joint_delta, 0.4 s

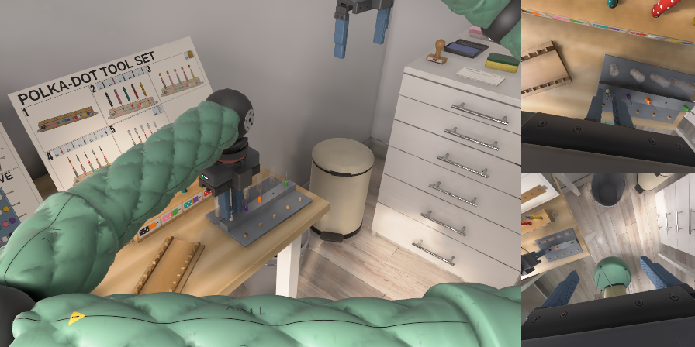R joints 93 34 -63 113 -75 116 -97, 636 -80 308, 0 0 -100, 0 -100 0, 110. L joints 99 57 -100 122 92 -86 68, 649 242 48, 0 0 -100, 6 -100 0, 18. Torso joints 444. Camera 108 635 620, 61 -53 -59, -65 -76 1

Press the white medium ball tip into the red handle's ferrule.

L492500498500491505501500
